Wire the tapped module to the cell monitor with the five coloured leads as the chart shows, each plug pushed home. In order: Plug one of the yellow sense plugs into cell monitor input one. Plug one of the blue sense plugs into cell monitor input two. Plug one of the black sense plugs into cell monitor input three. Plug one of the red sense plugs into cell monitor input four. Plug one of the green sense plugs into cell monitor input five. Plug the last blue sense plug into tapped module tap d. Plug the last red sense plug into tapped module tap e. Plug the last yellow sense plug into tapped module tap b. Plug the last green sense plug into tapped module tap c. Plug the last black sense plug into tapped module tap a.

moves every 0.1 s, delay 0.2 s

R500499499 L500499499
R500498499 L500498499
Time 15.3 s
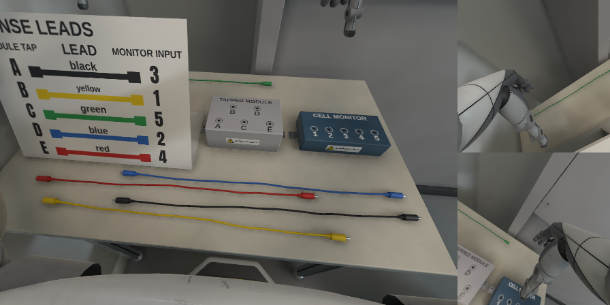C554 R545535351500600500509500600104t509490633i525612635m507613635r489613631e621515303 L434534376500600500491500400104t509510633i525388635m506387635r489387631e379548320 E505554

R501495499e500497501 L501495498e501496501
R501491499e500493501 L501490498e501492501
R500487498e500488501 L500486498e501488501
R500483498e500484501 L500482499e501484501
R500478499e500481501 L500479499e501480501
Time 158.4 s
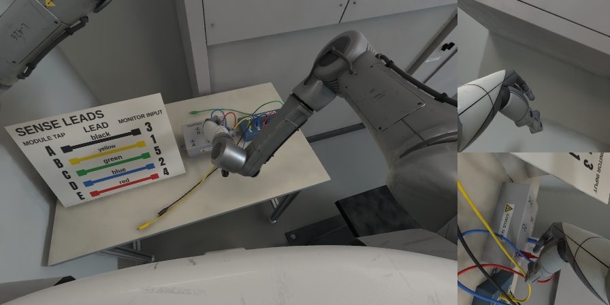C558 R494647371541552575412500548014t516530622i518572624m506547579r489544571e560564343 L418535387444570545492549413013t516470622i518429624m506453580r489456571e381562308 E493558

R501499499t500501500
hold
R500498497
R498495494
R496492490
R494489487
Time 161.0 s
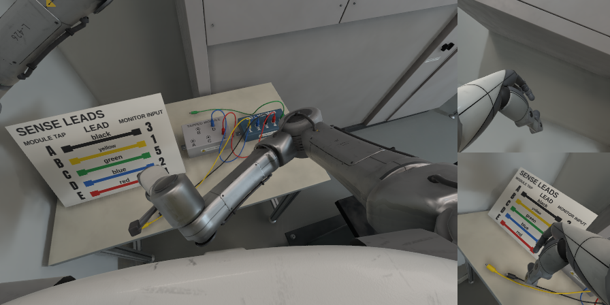C558 R445638299479598495442491581014t516530622i518572624m507547580r489544571e546602326 L418536387444570545492549413013t516470622i518429624m506453580r489456571e381562308 E493558

R494542492487505514500e528532469
R497541496490504511500e523525472
R498534498494502507500e516518479
R499525498498501504500e509512486
R500517499e504506492
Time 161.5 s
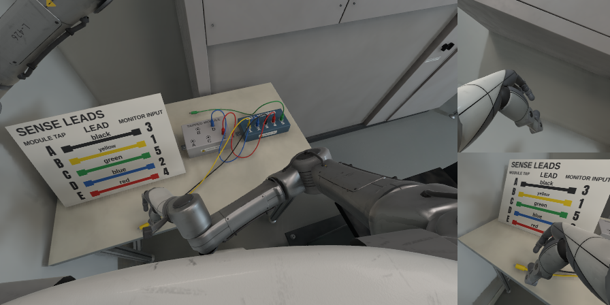C558 R437658291453584474451499587014t516530622i518572624m507547580r489544571e557620310 L418536387444570545492549413013t516470622i518429624m506453580r489456571e380562308 E493558

R501509500500500501500
R501503499
hold
hold
hold
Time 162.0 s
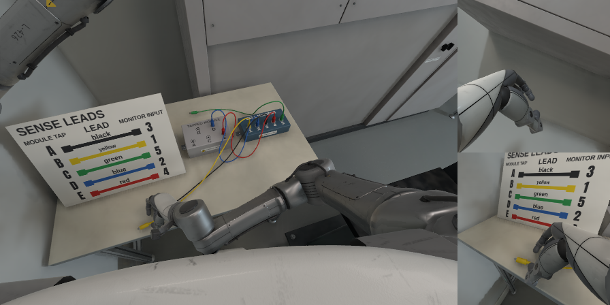C558 R436666291450582473452500588014t516530622i518572624m507547580r489544571e559624305 L418536387444570545492549413013t516470622i518429624m506453580r489456571e381562308 E493558

R497501498500497500500
R493504496500493500500
R489506494500490500500
R488507493500489500500
R492508495500492500500
R498509497
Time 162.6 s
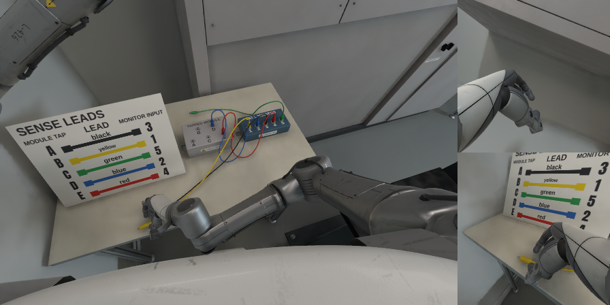C558 R433668289452582468444500583014t516530622i518572624m507547580r489544571e556622307 L418536387444570545492549413013t516470622i518429624m506453580r489456571e381562308 E493558

R501507499500499500500
R501504499
hold
hold
hold
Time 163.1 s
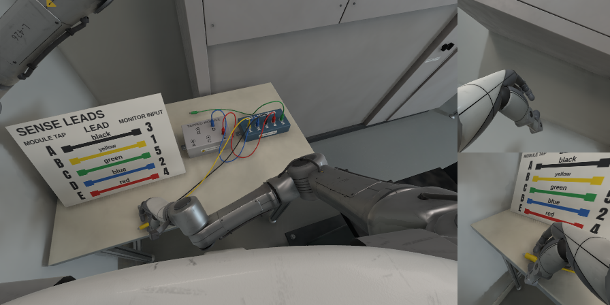C558 R431672288455582465438500578013t516530622i518572624m507547580r489544571e554621308 L418535387444570545492549413013t516470622i518429624m506453580r489456571e381562309 E493558

hold
Rt500503500i500497500
Rt500504500i500495500
hold
Rt500504501i500496501
Ri500496501
